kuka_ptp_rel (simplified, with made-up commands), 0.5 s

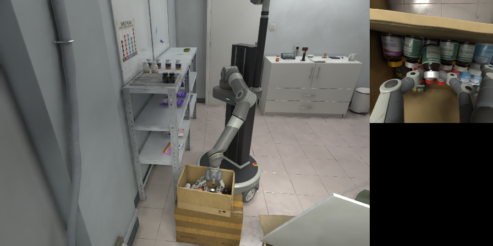R joints -61 92 -34 75 61 39 33, 521 330 492, 4 -2 -100, 66 -75 4, 31, tips 0 -28 176, 30 116 164, 0 26 178, -30 114 166. Torso joints 740. Base. Camera 1325 1140 1577, -53 -72 -46, -80 60 -3

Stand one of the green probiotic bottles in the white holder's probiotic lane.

PTP_REL {A1 0.60, A2 -4.66, A3 -6.58, A4 -5.72, A5 -18.80, A6 22.82, A7 4.08}
GRIP(16.5)
SET_index({index_x 0.0, index_y -3.0, index_z 2.1})
SET_torso({t1 -1.0})
